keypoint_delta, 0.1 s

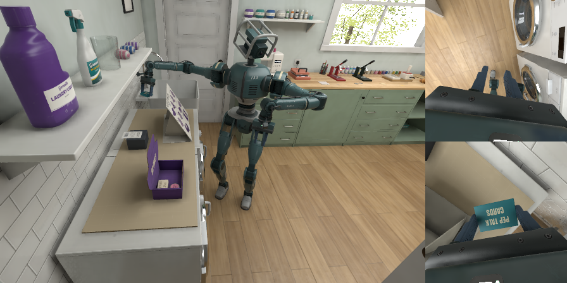R -483 628 1586, -16 95 -27, -84 1 54, 79. L 281 640 974, -6 99 -10, -91 -1 41, 36. Base. Camera 1671, 2 55 83, 100 -4 0

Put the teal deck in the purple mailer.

R500500500495500503505499497 L500500500 B508506506
